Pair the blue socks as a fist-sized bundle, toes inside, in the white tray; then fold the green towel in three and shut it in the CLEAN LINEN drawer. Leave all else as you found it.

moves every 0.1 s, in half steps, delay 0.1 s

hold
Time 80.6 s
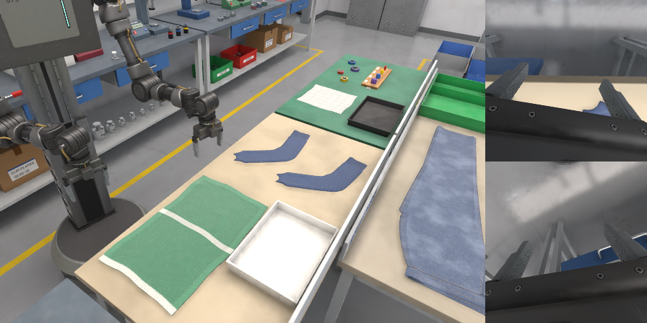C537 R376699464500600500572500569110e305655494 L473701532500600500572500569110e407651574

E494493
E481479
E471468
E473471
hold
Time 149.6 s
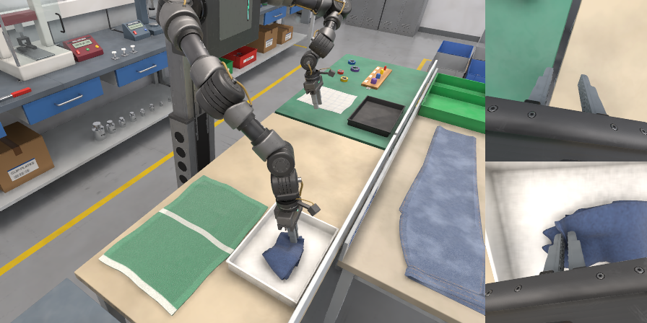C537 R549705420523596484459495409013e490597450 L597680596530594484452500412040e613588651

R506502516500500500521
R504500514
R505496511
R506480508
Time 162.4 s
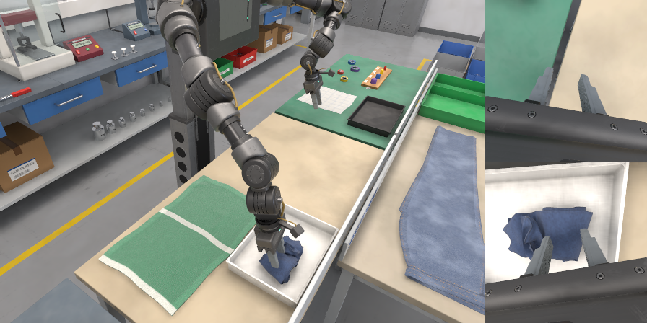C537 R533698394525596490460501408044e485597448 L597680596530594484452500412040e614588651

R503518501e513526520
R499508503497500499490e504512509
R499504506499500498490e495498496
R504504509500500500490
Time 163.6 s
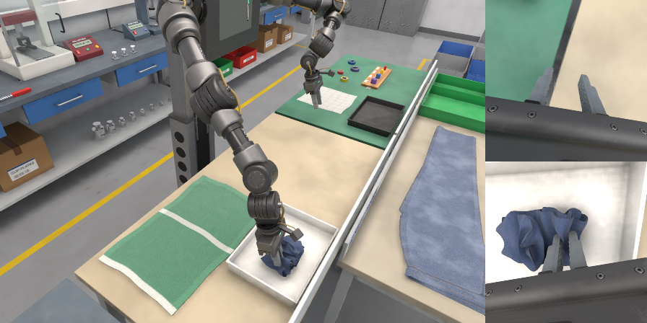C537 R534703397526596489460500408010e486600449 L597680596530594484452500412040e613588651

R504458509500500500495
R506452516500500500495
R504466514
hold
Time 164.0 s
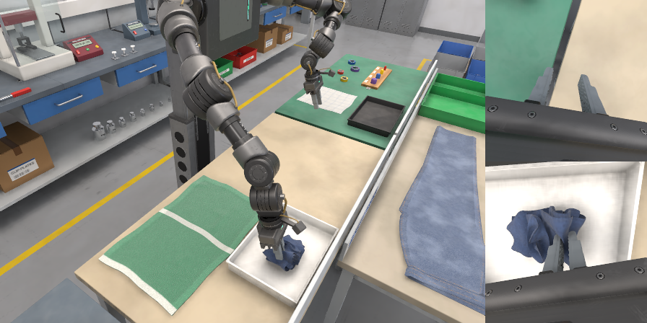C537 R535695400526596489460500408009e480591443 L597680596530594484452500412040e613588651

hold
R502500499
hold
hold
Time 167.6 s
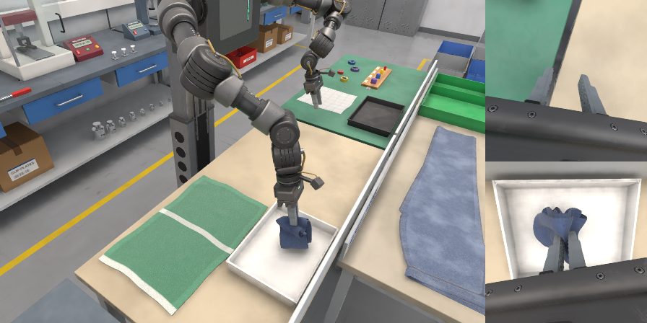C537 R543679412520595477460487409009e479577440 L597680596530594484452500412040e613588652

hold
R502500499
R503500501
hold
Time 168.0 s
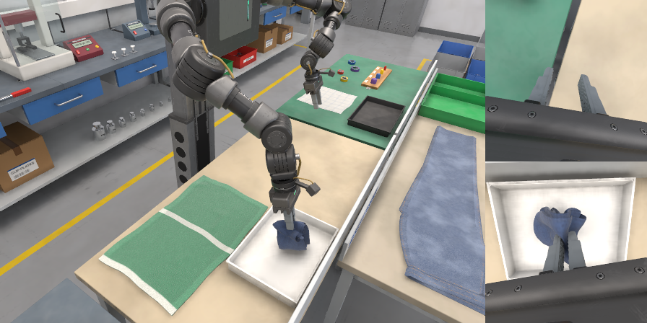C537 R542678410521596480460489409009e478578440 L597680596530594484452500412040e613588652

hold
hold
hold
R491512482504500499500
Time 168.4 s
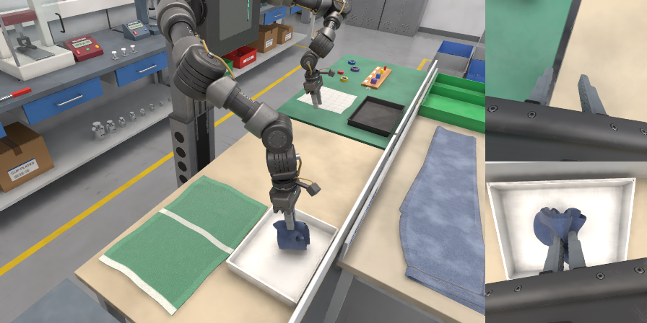C537 R542678410521596479460489409009e478578440 L597680596530594484452500412040e613588652

R481526464506500498500
R476536456508500497500
R477540458507500496500
R478542459507500496500
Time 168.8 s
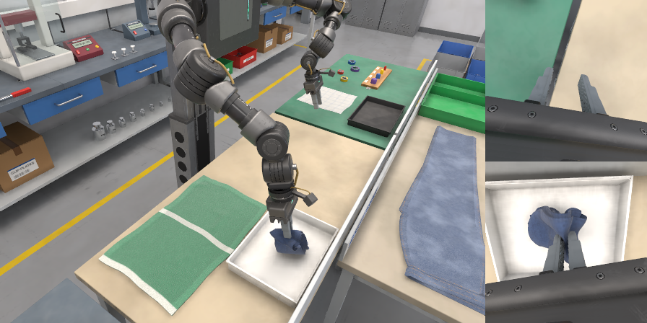C537 R539684403522596484460494409009e479583441 L597680596530594484452500412040e613588652

R480544463505498497500
R485548467506500498500
R487546470506500498500
R491530482503500498500
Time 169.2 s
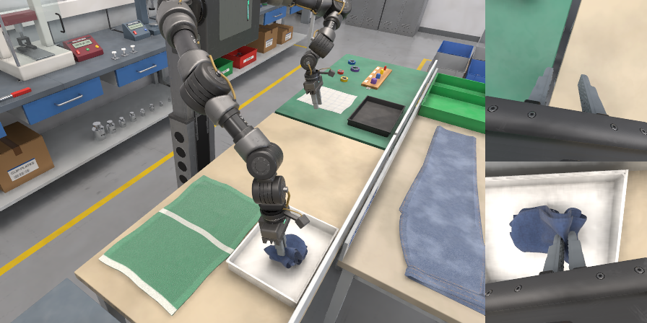C537 R535693395524596489460499408009e485594446 L597680596530594484452500412040e613588652

hold
hold
hold
hold
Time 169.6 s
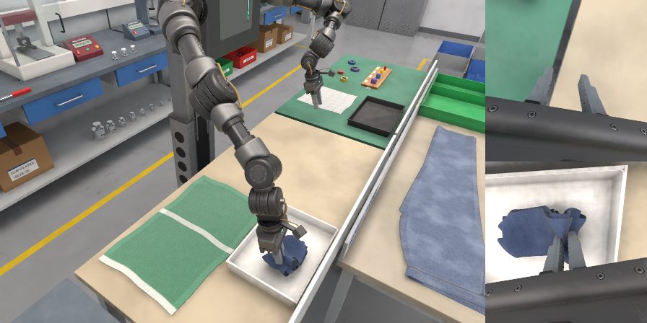C537 R534696394525596489460500408009e485595447 L597680596530594484452500412040e613588651

R502500499
hold
hold
hold
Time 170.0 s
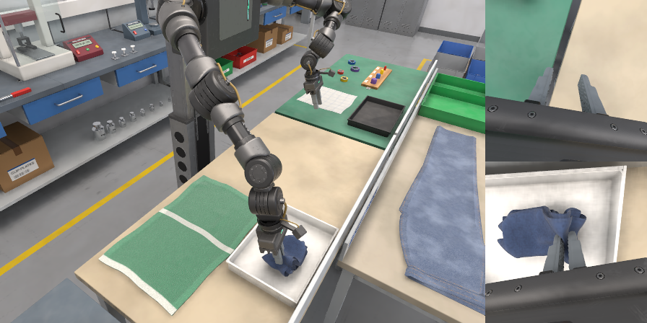C537 R534696394525596489460500408009e486596447 L597680596530594484452500412040e613588651

R509478513495500503500
R520456527489500505500
R528446539484500506500
R528454546484500506500
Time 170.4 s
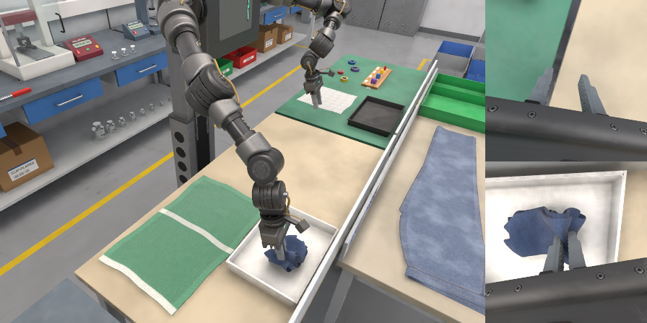C537 R537690397523596484460494409009e481587443 L597680596530594484452500412040e613588651

R533464550484500506500
R535476553486500507500
R538492557486500507500
R538502557486500507500e542494516
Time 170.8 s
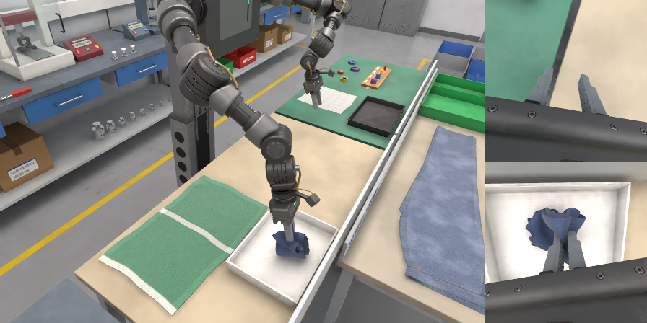C537 R543684407519594473460482410009e483582442 L597680596530594484452500412040e613588651

R536512558486500507500
R534520554484500508500
R529534551484500508500
R527544544484500508500
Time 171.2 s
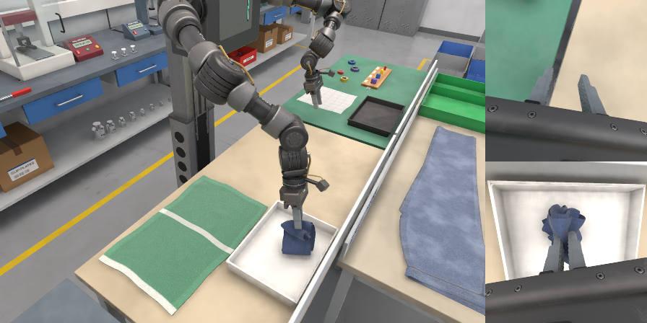C537 R551687419514592463462471412009e494585448 L597680596530594484452500412040e613588651

R520552534483502507500
R516554528484500506500
R507538514491500504500
hold
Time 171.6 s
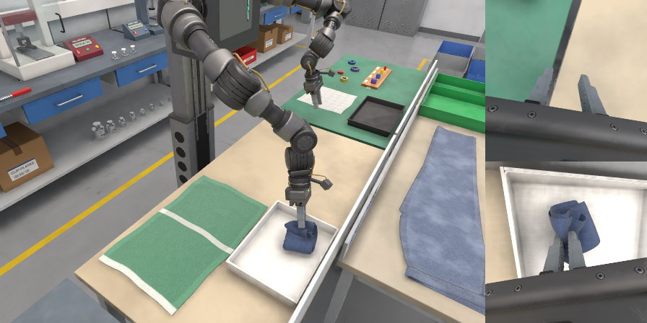C537 R555697425510588454463460416008e503594456 L597680596530594484452500412040e613588651

R499500498
hold
hold
hold
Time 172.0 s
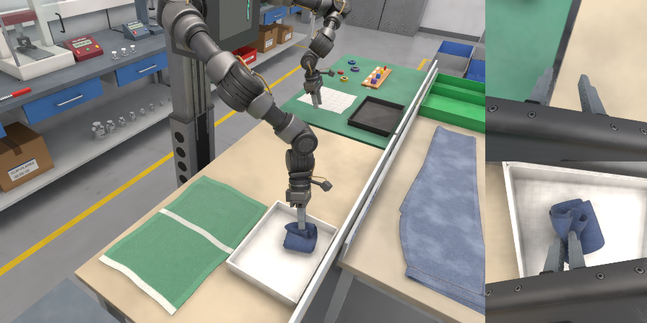C537 R555698426509588453463459416008e503594456 L597680596530594484452500412040e613588651

hold
hold
hold
hold
R500508500
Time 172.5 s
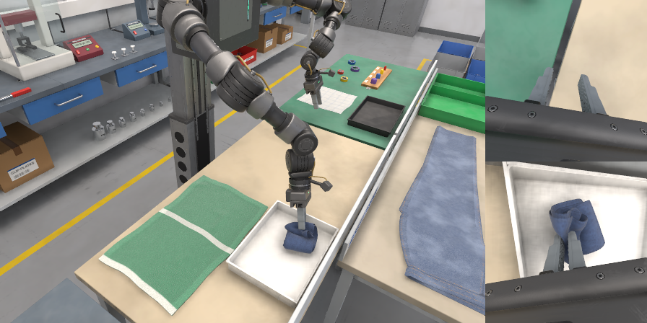C537 R555698426509588453463459416008e503594456 L597680596530594484452500412040e614588651

R500516500500500500512
R500514500
hold
R498502501
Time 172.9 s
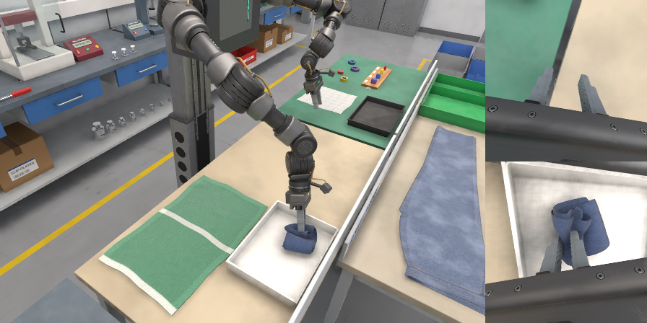C537 R555700425509588453463460416020e503596457 L597680597530594484452500412040e613588651

R498500501500500500508
R498498501
R499492503
R498484508
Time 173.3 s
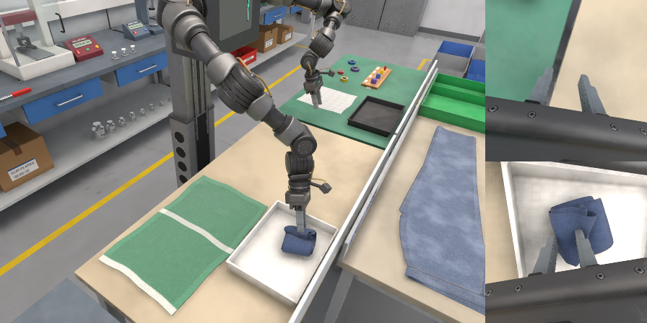C537 R555699426509588453463459416028e503595457 L597680596530594484452500412040e613588651

R497472514
R496458522
R493444529500500500508
R481428537
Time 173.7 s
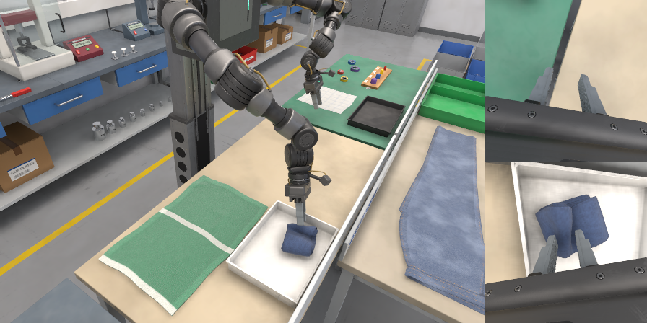C537 R554692430510588453463460416028e501589453 L597680596530594484452500412040e613588651

R464418540503502501500
R438430548514508500500e451446458
R417454555523514499500e436460458
R401478556529516500500e426474461
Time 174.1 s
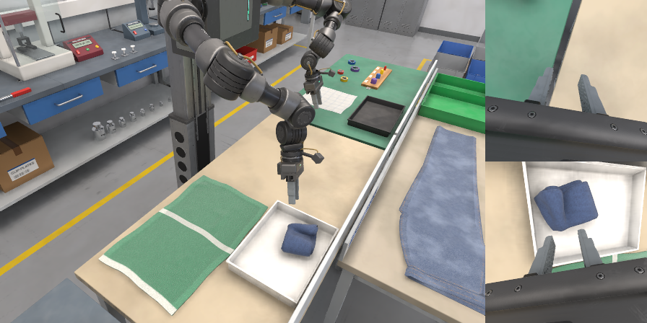C537 R543678440508591460459467415036e492579445 L597680597530594484452500412040e613588652

R395492558530516502500e419490465
R393500559530518502500e414498468
R396500560530518502500e413500474
R396500560528518503500e412496477
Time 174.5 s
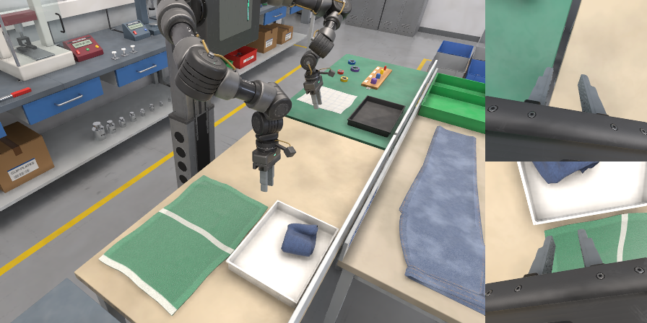C537 R522676452505597478449484416036e475578439 L597680596530594484452500412040e614588651

R394500561529518504500
R394500561529518504500
R401500556528516506500
R437500535517510503500
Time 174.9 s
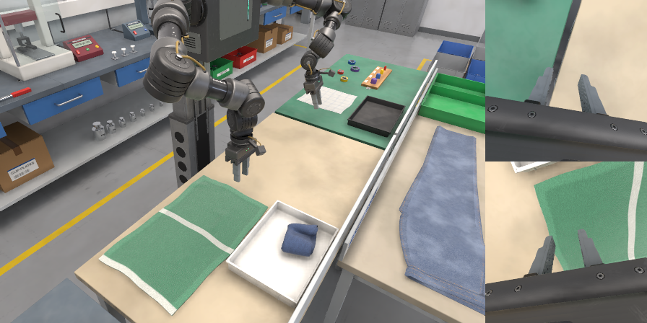C537 R501676463501600497439498420036e456578436 L597680596530594484452500412040e613588652

R474500515508504502500
hold
hold
hold
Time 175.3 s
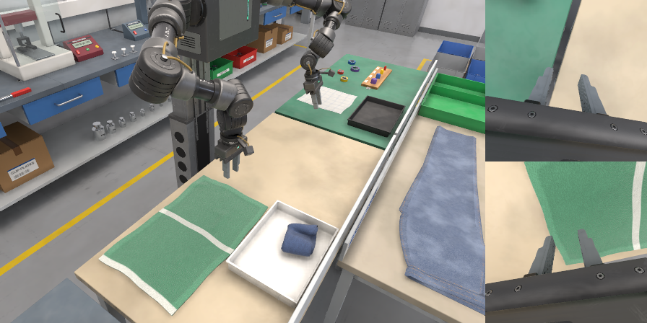C537 R498676465500600500438500422036e453578436 L597680596530594484452500412040e613588652

hold
R528504470498494497540
R558506440496486491540
R576506423495482489540
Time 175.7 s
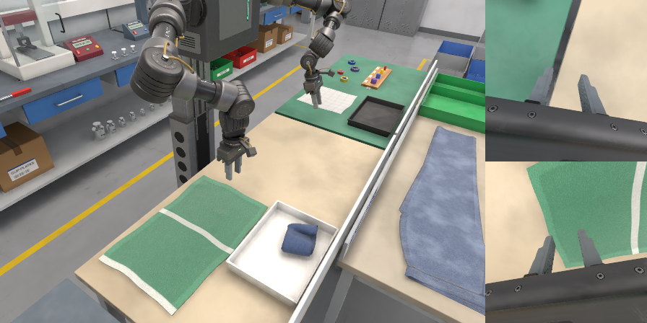C537 R503677460503600499442501419040e454578436 L597680597530594484452500412040e613588652

R576506423495480489540e524494501
R576506423495480489534e530496502
R574504424494482487500e530496502
R573504425494482487500
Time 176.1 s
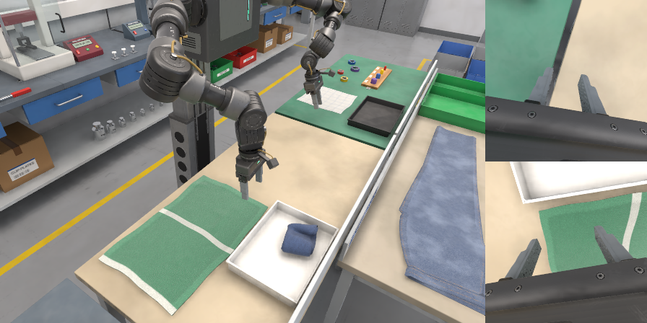C537 R519678444511599497453502412089e460577436 L597680596530594484452500412040e613588651

R573506425492482488500
R574506424492482488500
R574510427492482488500
R575520429493484490500
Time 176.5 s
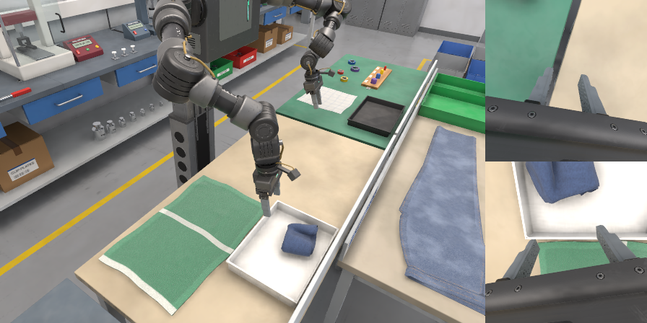C537 R534679428519598494465501406089e469579437 L597680596530594484452500412040e614588651

R571534436493488493500
R566552444
R558560454
R537544476
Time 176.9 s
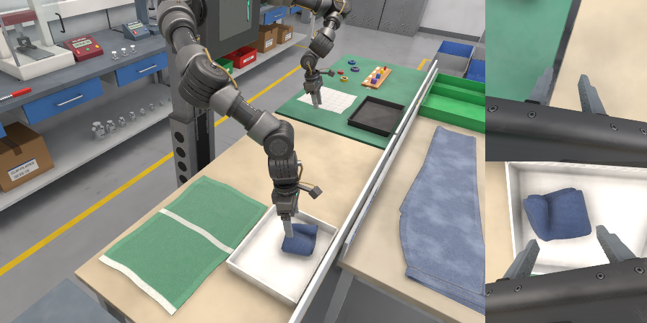C537 R548689416523597493471500404089e485587444 L597680596530594484452500412040e614588651

R514518493
hold
hold
hold
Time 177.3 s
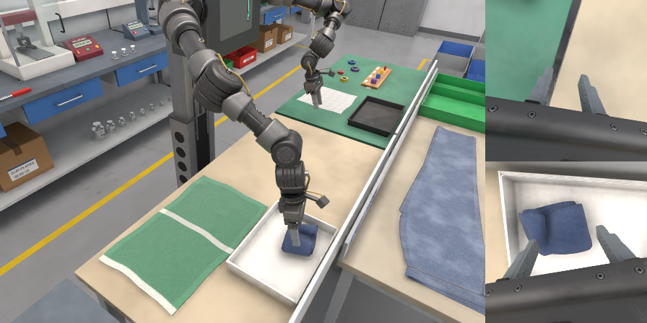C537 R550691415523597492471499404089e488589446 L597680596530594484452500412040e614588651

hold
hold
R502502499
R500502500
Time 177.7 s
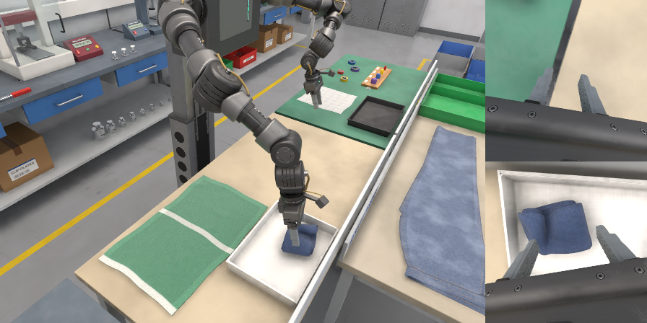C537 R550691415523597492470499404089e488589446 L597680596530594484452500412040e614588651

hold
hold
hold
R504526495500498500504
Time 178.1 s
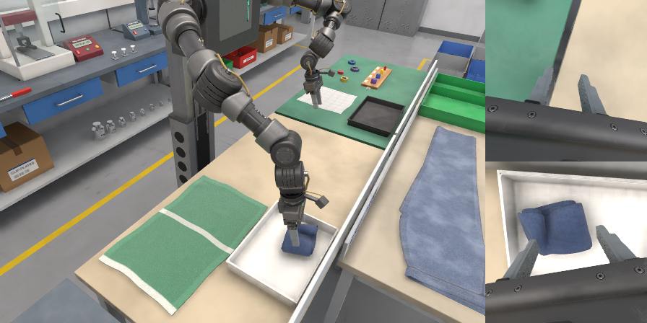C537 R550691415523597492470499404089e488589446 L597680596530594484452500412040e614588651

R508552490502498499500
R507568493
R505562497
R502548499
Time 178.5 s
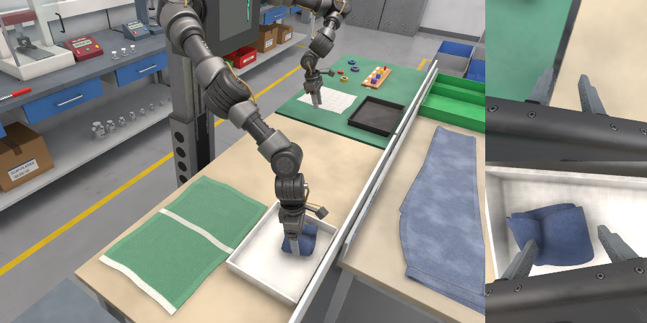C537 R551703414523597494471501404093e496600454 L597680596530594484452500412040e614588651

R500528500
R498514501
R498512501498500501460
R499512498498500501460
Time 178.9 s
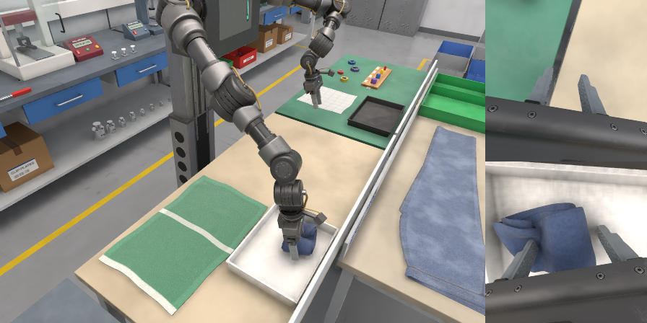C537 R551705414524597494471501404092e498604458 L597680597530594483452500412040e614588651

R499512498498498501460
R497510495497500502460
R497510495495500503490
R497510495495500503490
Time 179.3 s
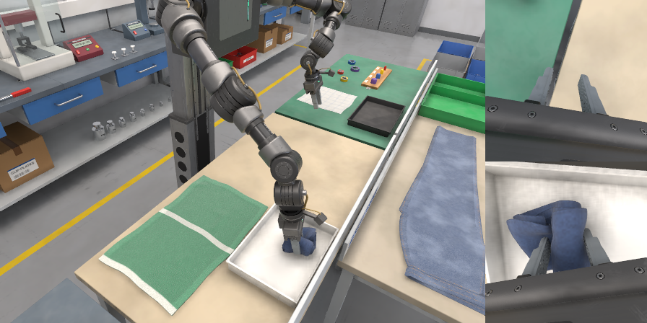C537 R551705415524597495472502404038e499604458 L597680597530594483452500412040e614588651

R497512495497500502490
R497512499498500501490
R497510499498500501490
R496512498497500502490
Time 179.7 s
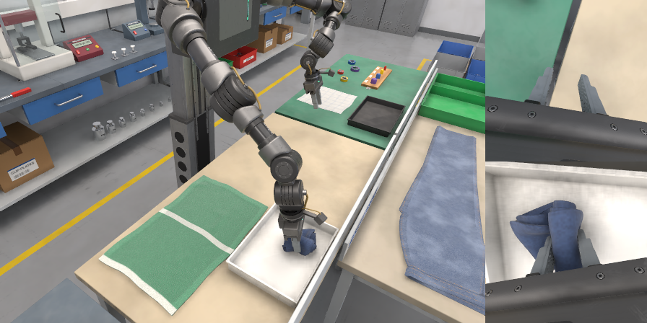C537 R551705414524597494471501404037e498603457 L597680597530594483452500412040e614588651

R497512499499500503490
R497512499499500503490
R496512498498500501490
R496510498497500502490
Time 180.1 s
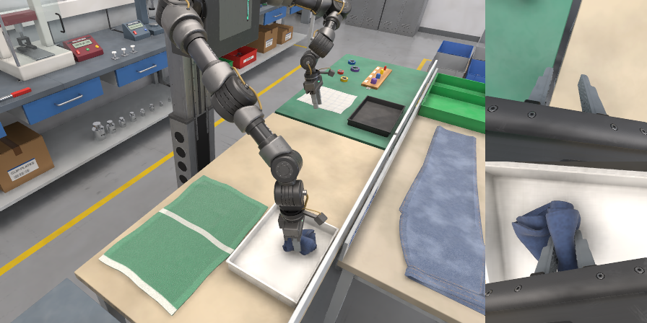C537 R551705414524597494472502404021e499604458 L597680597530594483452500412040e614588651

R495510496497500502490
R497512499499500503490
R496512498498500501491
R497510499498500501491
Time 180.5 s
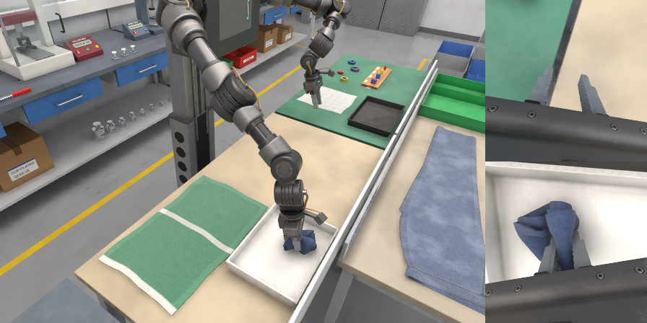C537 R551705414524597494472501404018e498603457 L597680597530594483452500412040e614588651

R496506498498500501491
R496490498
R496470498
R491452494489502505500
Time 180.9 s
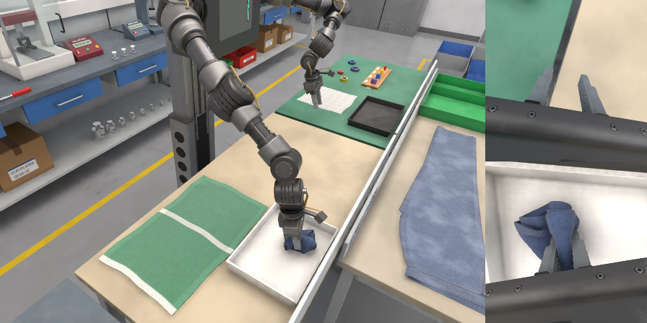C537 R551703414524597493472500404017e495600454 L597680596530594484452500412040e614588651

R487440492476500507500
R481436486469500508500
R475442476468500509500
R470454462469500511500
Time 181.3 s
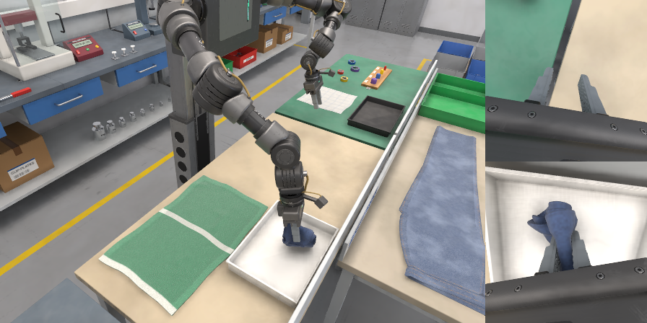C537 R547691411518595475472480406017e487589445 L597680597530594483452500412040e614588651

R470468455471500510500
R480482466480502506500
hold
R499498498498500501500
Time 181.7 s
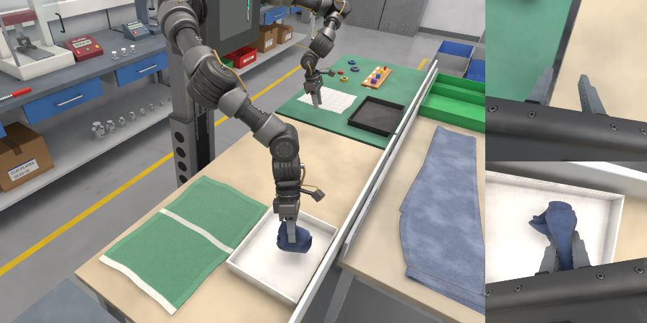C537 R543686404514591462473466410017e485585444 L597680596530594484452500412040e614588651

R501500502
hold
hold
hold
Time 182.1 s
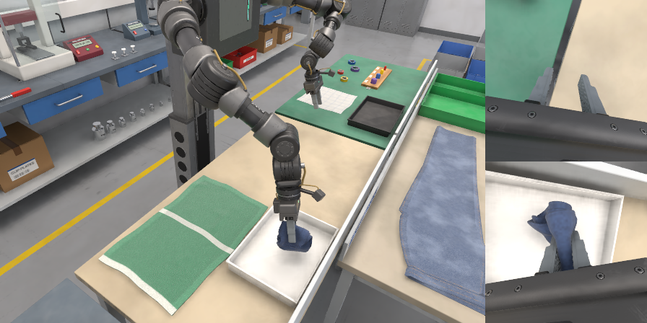C537 R543686405514591462473466410017e486585444 L597680596530594484452500412040e614588651

hold
hold
hold
hold
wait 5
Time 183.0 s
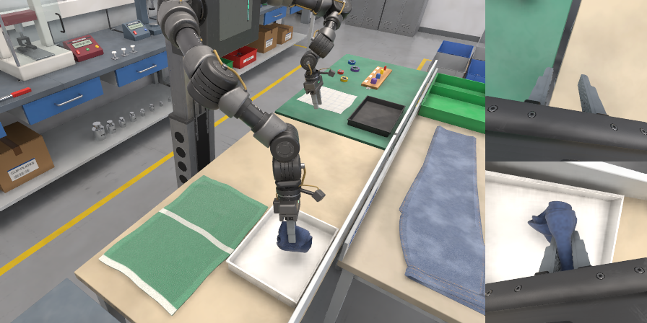C537 R543686405514591462473466410017e486586444 L597680596530594484452500412040e614588651

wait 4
R492500491481500503500
R483502482463500510500e516504509
R480504480454500514500e527512516
R481500479454502514500
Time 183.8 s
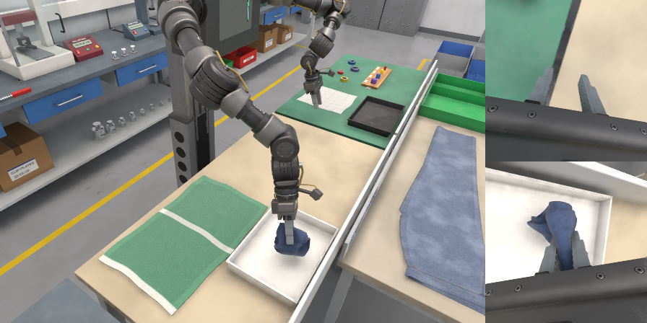C537 R540687402509583445476448418016e488587445 L597680596530594484452500412040e613588651

R480502480454502514500
R481504482457502514500
R486518490471502510500
R498530501
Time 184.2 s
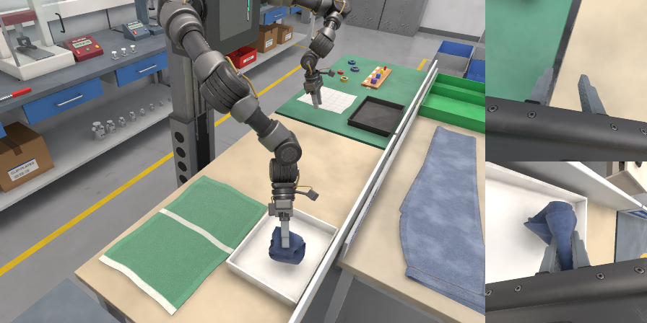C537 R537688398502565424481426436016e494594451 L597680596530594484452500412040e614588651

R511532517497500499500
R520528530
R527518540503500498500
R529514548508500497500
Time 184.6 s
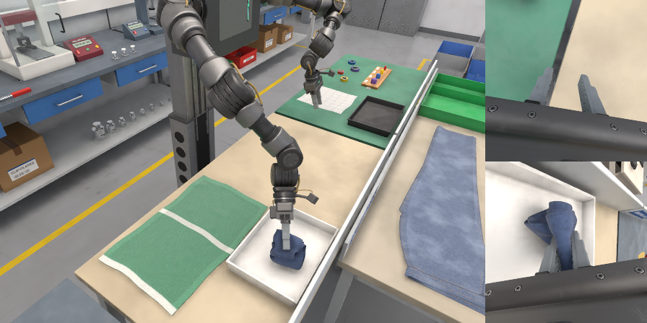C537 R541694403502565424480426436016e498599455 L597680596530594484452500412040e614588651

R531516547520500494500
R530524545531500492500
R527528537540500488500
R521530532546500486500
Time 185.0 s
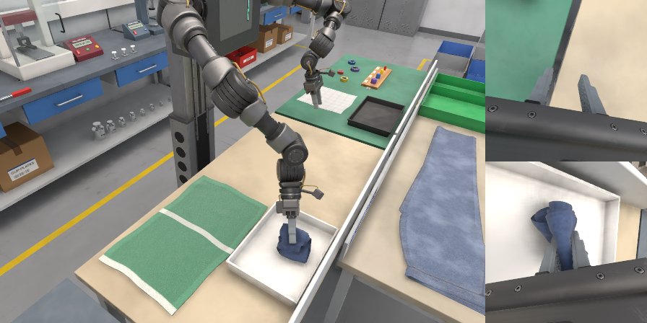C537 R547699413506578438477441423016e499598455 L597680597530594484452500412040e614588651

R514526522548500485500
R510520515545500485500
R506512508529500490500
R502506503514500496500
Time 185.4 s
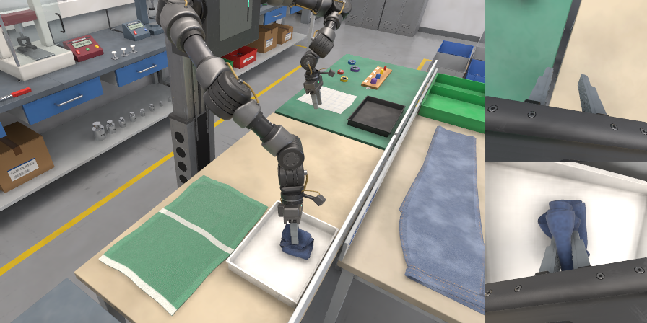C537 R549703416514591462472467410016e494598452 L597680596530594484452500412040e614588651

hold
hold
hold
R498504501
